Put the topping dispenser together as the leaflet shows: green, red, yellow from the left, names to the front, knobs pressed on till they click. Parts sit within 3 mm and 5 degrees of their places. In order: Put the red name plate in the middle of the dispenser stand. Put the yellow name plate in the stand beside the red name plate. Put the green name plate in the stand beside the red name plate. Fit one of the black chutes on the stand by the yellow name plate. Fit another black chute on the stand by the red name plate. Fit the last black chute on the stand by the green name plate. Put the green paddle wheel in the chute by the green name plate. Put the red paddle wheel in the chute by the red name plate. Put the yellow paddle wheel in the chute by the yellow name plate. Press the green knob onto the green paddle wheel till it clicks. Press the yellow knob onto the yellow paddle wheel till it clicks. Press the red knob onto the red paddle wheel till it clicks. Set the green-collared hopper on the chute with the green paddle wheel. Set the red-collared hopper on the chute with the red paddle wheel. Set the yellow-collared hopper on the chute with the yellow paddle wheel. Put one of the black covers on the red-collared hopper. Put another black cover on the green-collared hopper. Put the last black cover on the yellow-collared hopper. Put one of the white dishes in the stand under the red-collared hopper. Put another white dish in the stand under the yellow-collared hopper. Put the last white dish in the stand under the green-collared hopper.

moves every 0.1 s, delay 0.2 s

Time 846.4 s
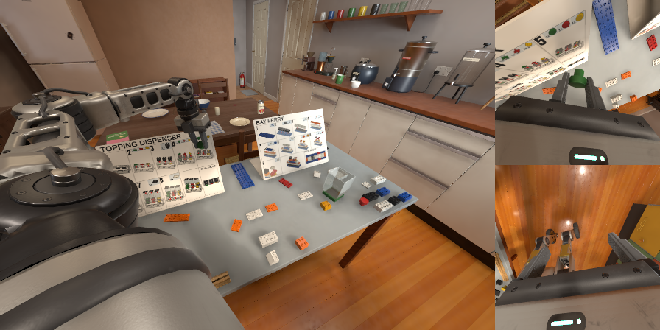C538 R586583224500600500570500429110e605530155 L455587390512599506596490474030e411532325 E545538

B500500583
R500500500 B500500583
B500500582
B500500580
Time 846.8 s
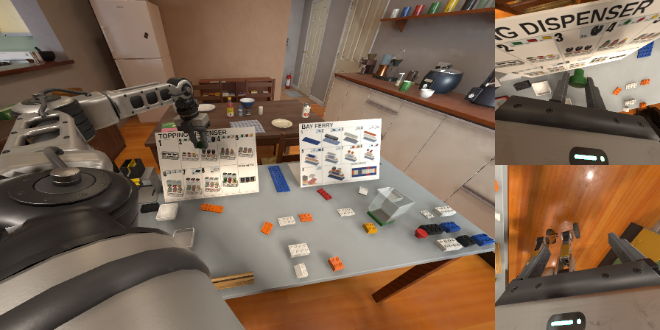C538 R586583225500600500570500429110e607530159 L455587390512599506596489475030e408532322 E545538

B500500578
B500500575
B500500572
B500500568
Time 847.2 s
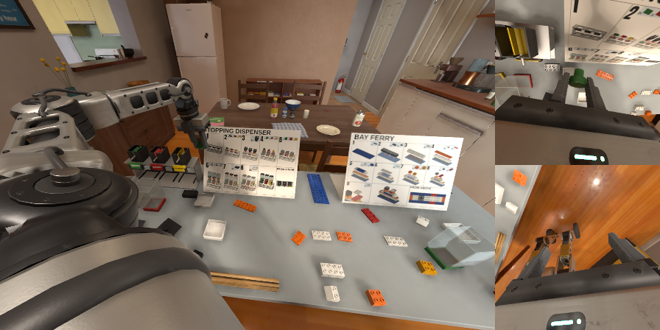C538 R586583225500600500570500429110e605530155 L455587390512599506596489474030e411532325 E545538

B500500563
L501500500 B500500557
B500500550
R500500499 B500500544
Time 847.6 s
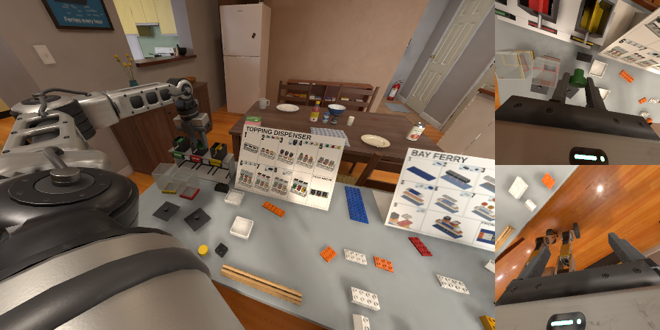C538 R586583225500600500570500429110e607530157 L455587390512599506596489474030e409532323 E545538

B500500537
L501500500 B500500530
L501500500500501500500 B500500522
B500500514
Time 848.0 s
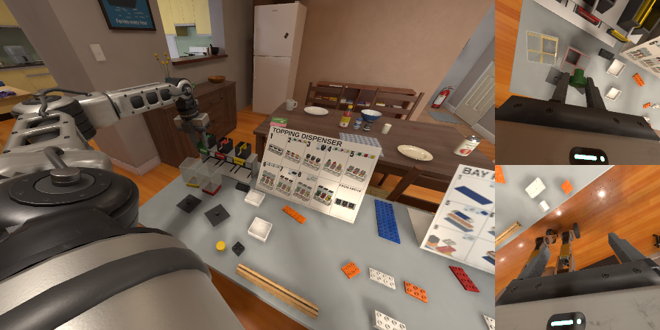C538 R586583224500600500570500429110e605530155 L456587390512599506596489474030e411532325 E545538

R500500499 L501500500 B500500507
hold
hold
L499502503502501500500
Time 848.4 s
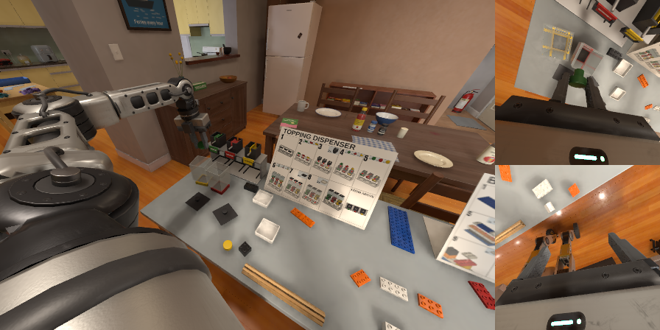C538 R586583224500600500570500429110e605530154 L456587390513599506596489474030e411532325 E545538

L498505508505501499500
L496510514509502497500
L495514520513503496500
L494516525516504496500
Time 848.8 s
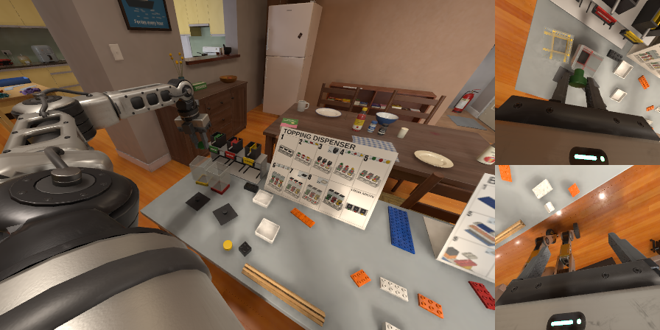C538 R586583224500600500570500429110e605530154 L456588392513599509596490472030e411532325 E545538

L494516527517504496500
L493515527518504495500
L494515526519505495500
L495514525519505495500
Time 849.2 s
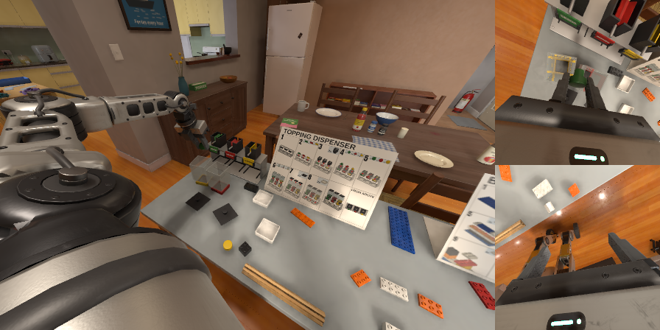C538 R586583224500600500570500429110e605530154 L454593400519595526594490466030e409531323 E545538

L495513524518505495500
L495511522518505494500
L495511520518504495500
L498511519514503496500
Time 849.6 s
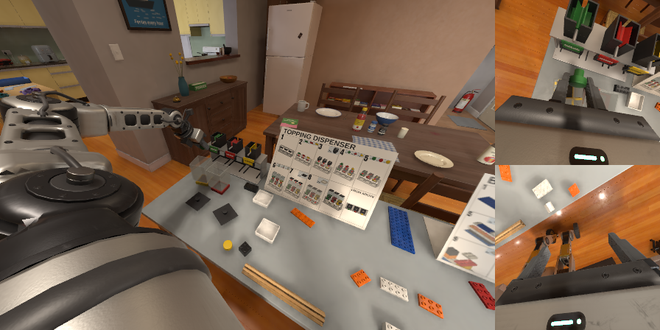C538 R586583224500600500570500429110e605530154 L451600412528583549590494457030e408531322 E545538

L502512518510502497500
L504512517507501499500
L504511514
L504507509
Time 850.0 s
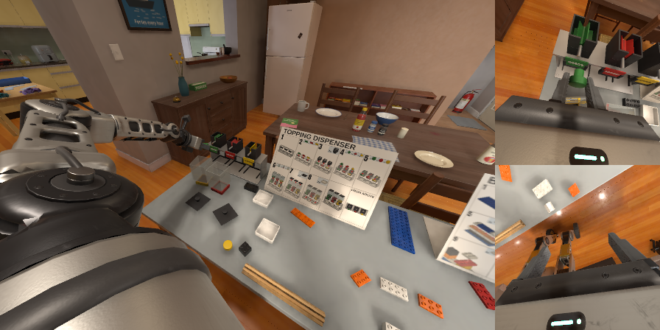C538 R586583224500600500570500429110e605530154 L450606421538566565587498451030e411535325 E545538

hold
hold
hold
hold
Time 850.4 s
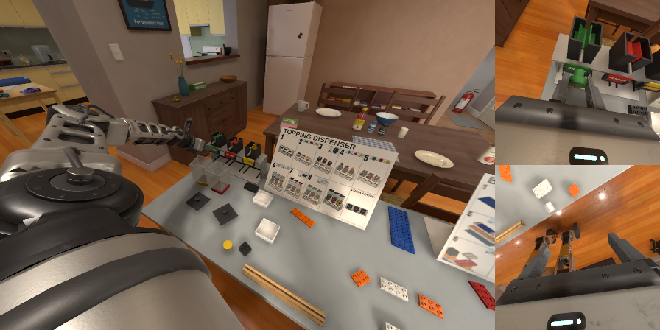C538 R586583224500600500570500429110e605530154 L452609425538565566587500450030e415538328 E545538

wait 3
L502500503
L503500507
L505500509500501499500
L505500509
L504501507
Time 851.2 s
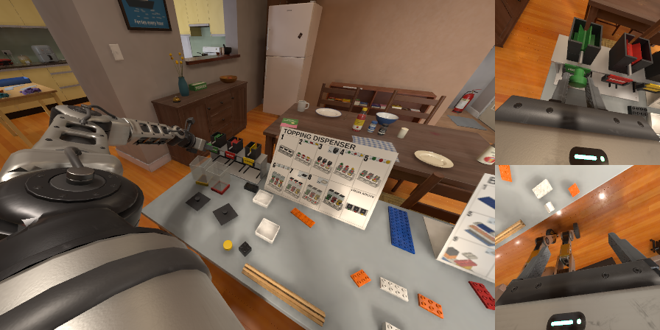C538 R586583224500600500570500429110e605530154 L453609427538565566587500450030e416538329 E545538

L503500506
L502500505
L502500504
L502500502
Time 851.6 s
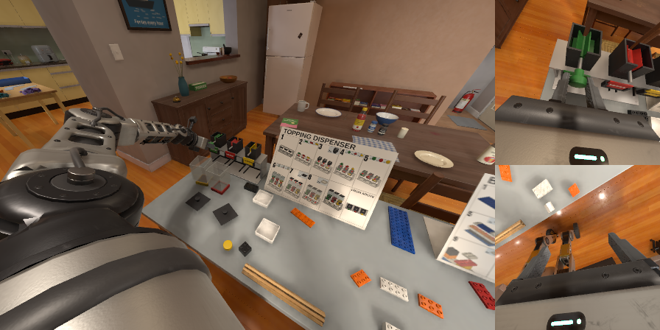C538 R586583224500600500570500429110e605530154 L454609430539564566586499450030e419540331 E545538

hold
hold
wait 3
L499500500
hold
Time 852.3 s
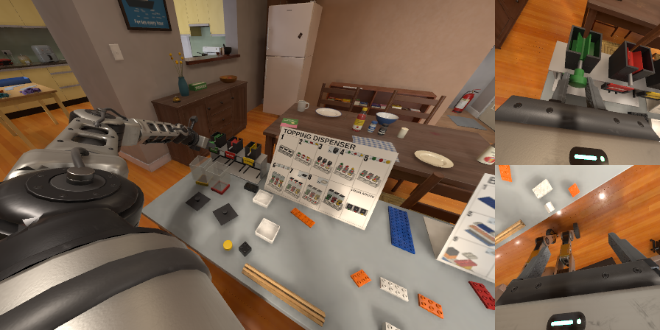C538 R586583224500600500570500429110e605530154 L455609431539564566586499450030e420541332 E545538

hold
hold
hold
L502500503
L504500506
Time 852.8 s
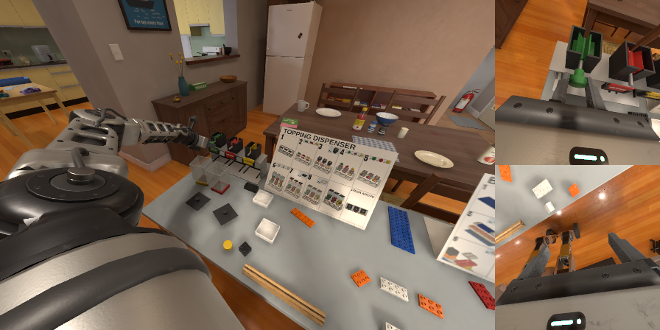C538 R586583224500600500570500429110e605530154 L455609431539564566586499450030e420541332 E545538

L505502507
L504503507
L505503508501500500500
L506505509
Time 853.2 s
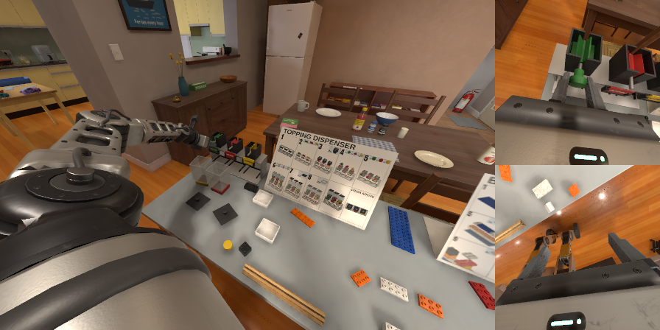C538 R586583224500600500570500429110e605530155 L456609433539564566586499450030e422542333 E545538

L506505509
hold
L504503507
L503502504
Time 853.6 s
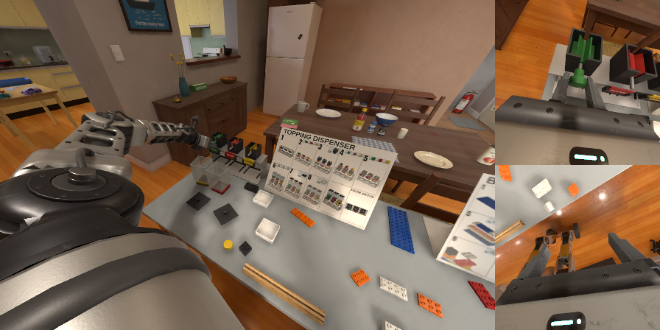C538 R586583224500600500570500429110e605530155 L456609434539564566586500449030e423543335 E545538

L501501500
L500499497
L499499496
L497499496
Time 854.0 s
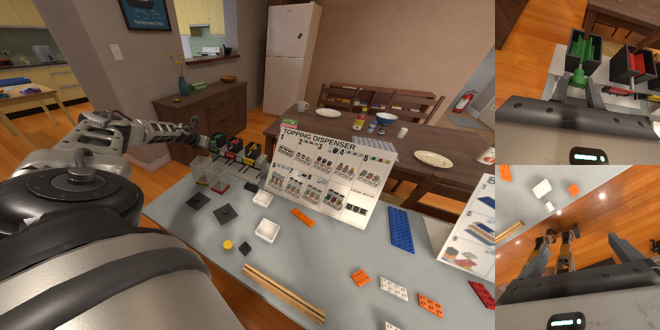C538 R586583224500600500570500429110e605530155 L456609433539564566586500450030e422542333 E545538

R500500500 L497499497
hold
hold
hold
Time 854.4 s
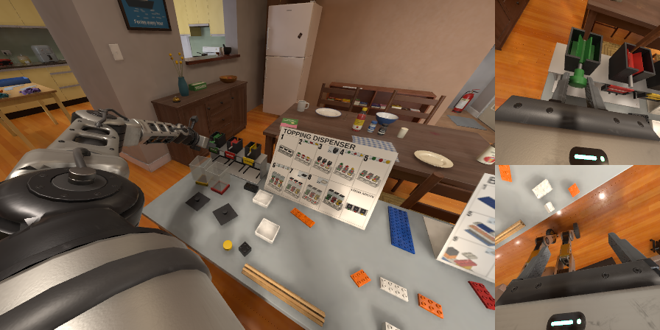C538 R586583224500600500570500429110e605530154 L455609432539564567586500450030e420541332 E545538

hold
L499500499
hold
hold
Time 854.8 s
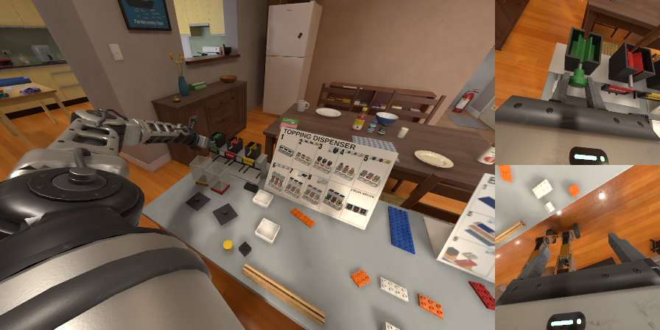C538 R586583224500600500570500429110e605530154 L455609432539564567586500450030e420541332 E545538

L500500501
L501500502500500500500
L501500502
L500500501500500500514
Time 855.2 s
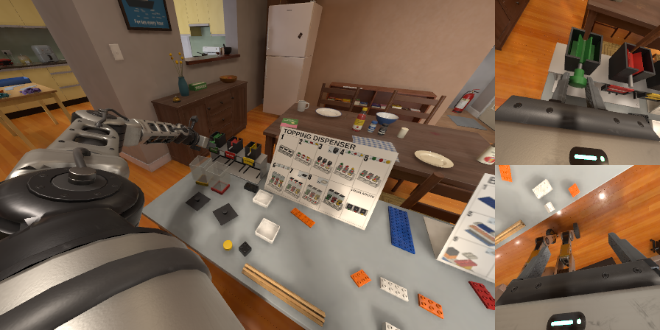C538 R586583224500600500570500429110e605530154 L455609432539564567586500450030e421542332 E545538

hold
hold
hold
L500499499
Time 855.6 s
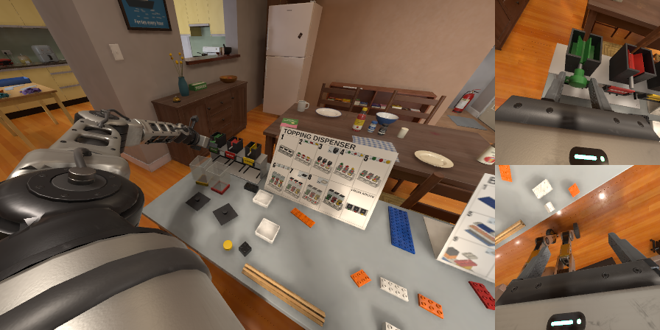C538 R586583224500600500570500429110e605530154 L455609432539564566586500450044e421542332 E545538

L497497494
L492494487
L486490477
L484487469498499499500
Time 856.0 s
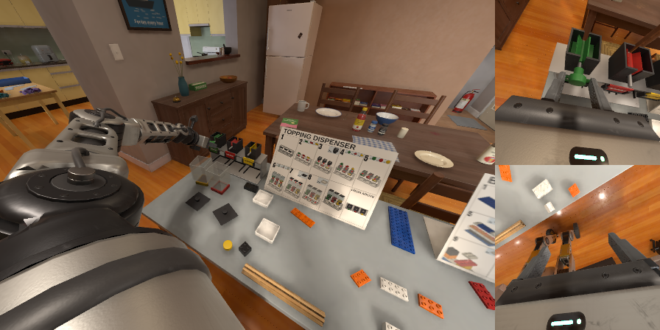C538 R586583224500600500570500429110e605530154 L455608431539564567586500450044e420541332 E545538

L488489466494497499500
L494493468490494499500
L499497470486492498500
L501499471484491498512
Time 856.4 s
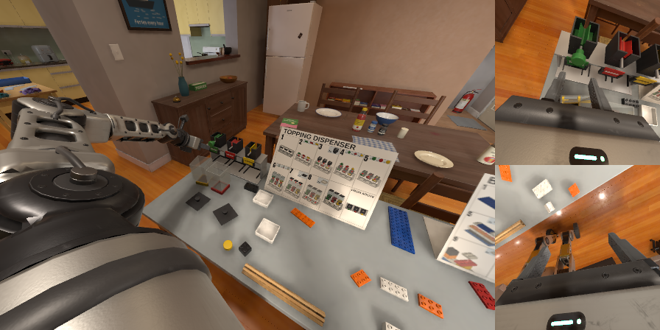C538 R586583224500600500570500429110e605530155 L449603418537567564588496453044e409533323 E545538

L502500471484490498500
L503501470484490497500
L504503469483490497500
L504505468483490498500
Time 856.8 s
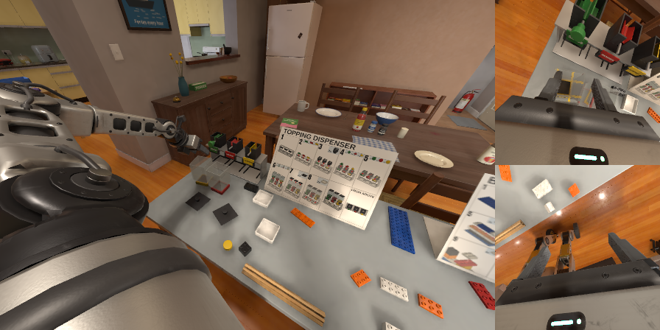C538 R586583224500600500570500429110e605530154 L449603405531579552593485468056e405526319 E545538

L506507467483490498500
L507509466483490498500
L508511466484490497500
L508511465484491497500
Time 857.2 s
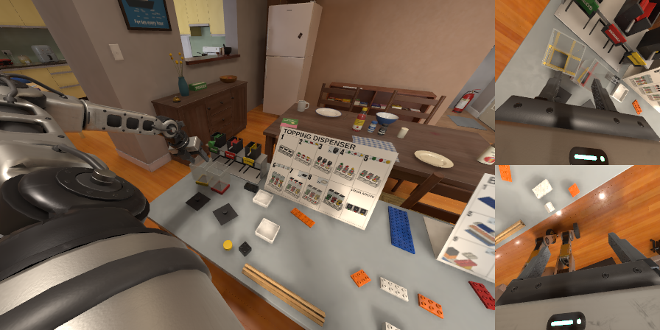C538 R586583224500600500570500429110e605530154 L451605392527588538596477485056e404522316 E545538

L508512464483491498500
L510513464483490498500
L512514465484490498500
L512515464484491498500
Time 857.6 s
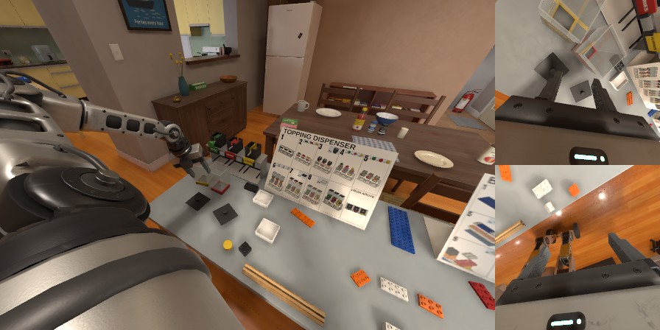C538 R586583224500600500570500429110e605530154 L455610375526595517596472509056e404521316 E545538

L512515464483491498500
L513515464483490498500
L515514465484490497500
L515512465484490497500
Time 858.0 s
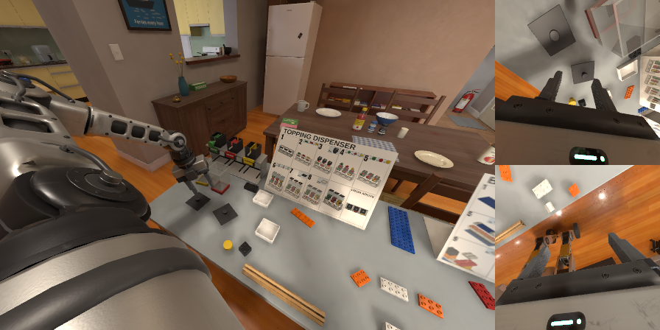C538 R586583224500600500570500429110e605530154 L460617359528596497592474529056e405522317 E545538

L516510466484490498500
L517509466483491498500
L517507467483491498500
L518504468484490498500
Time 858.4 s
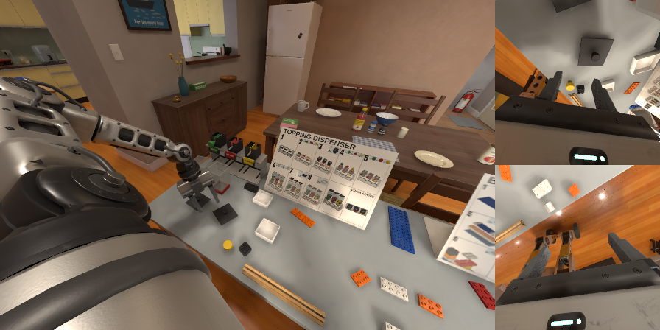C538 R586583224500600500570500429110e605530154 L467622344533592479585480549056e406524319 E545538

L519503469484490498500
L519503470484491497500
L517506473486492498500
L516510477489493498500
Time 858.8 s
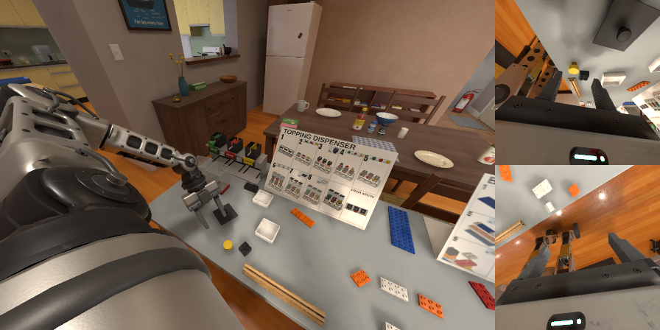C538 R586583224500600500570500429110e605530154 L475624330540583462576492564056e408528322 E545538

L511512484494496499500
L506513492
L503509497499500500500
hold
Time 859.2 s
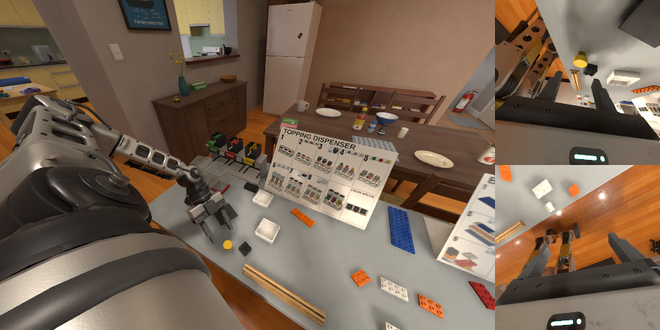C538 R586583224500600500570500429110e605530154 L480628321545577455570500571056e410533324 E545538

hold
hold
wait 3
L501503499
L502508499
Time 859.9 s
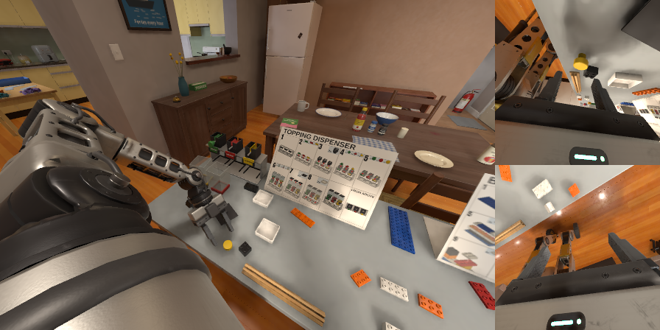C538 R586583224500600500570500429110e605530154 L481630321545576454571500571056e411535325 E545538

L504514498
L506519496
L506520495
L505518496
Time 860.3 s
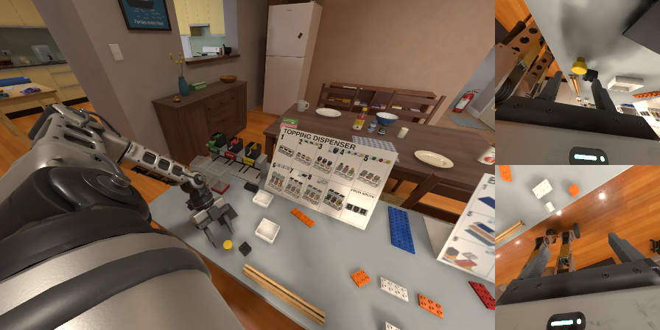C538 R586583224500600500570500429110e605530154 L482634320546576454571500571056e412538326 E545538

L503513497
L502509498
L501504499
hold
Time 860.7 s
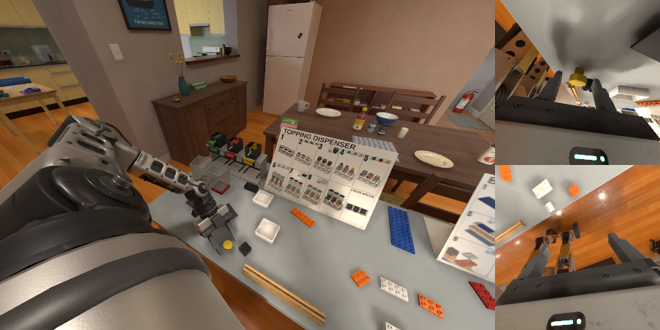C538 R586583224500600500570500429110e605530154 L484640319546576454571500571056e415544328 E545538

hold
L500500500501500500460
L500500500501500500460
L500500500500500500460
L500500500500499500469
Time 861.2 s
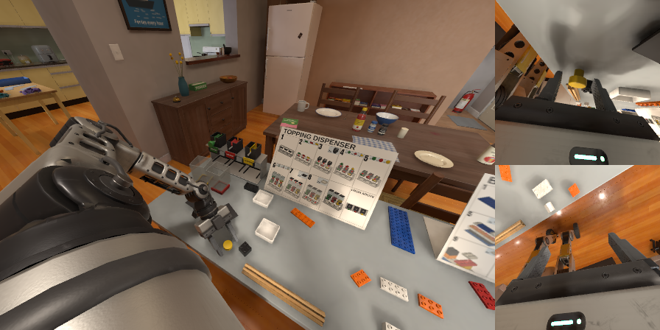C538 R586583224500600500570500429110e605530154 L484642318546577455571500571054e415544328 E545538

hold
L500500500500500500500
hold
hold
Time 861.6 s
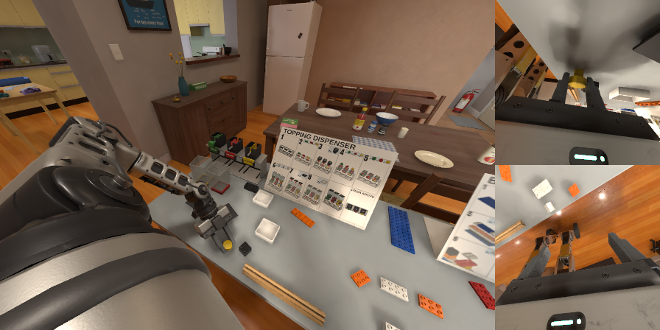C538 R586583224500600500570500429110e605530154 L484642318546577455570500571030e415544328 E545538

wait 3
L499494500
L499488500
L499482503502502500500
L498479507505504501500
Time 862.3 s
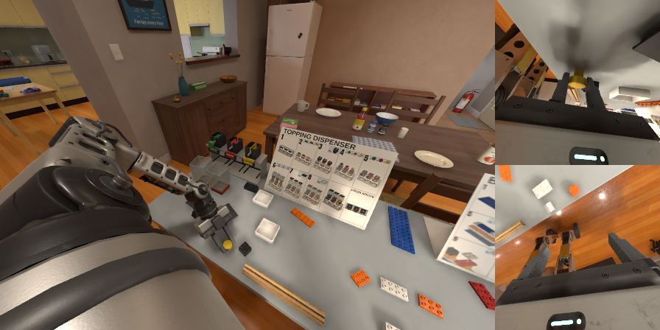C538 R586583224500600500570500429110e605530154 L484641318546577455570500571030e415543328 E545538

L497484514509506501500
L496491519512507501500
L495497522514509502500
L495499523516510502500
